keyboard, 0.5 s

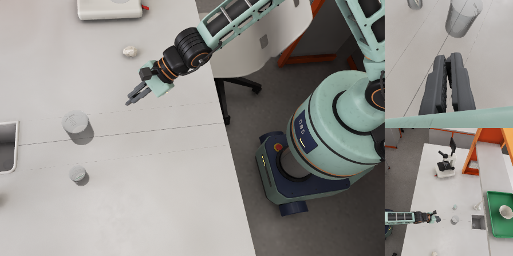R -93 733 410, -70 62 -35, -64 -33 70, 6. Camera 887, 10 90 42, 99 -11 0

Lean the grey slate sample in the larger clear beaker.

> a50 r10 s16 k5 e18 l8 x6
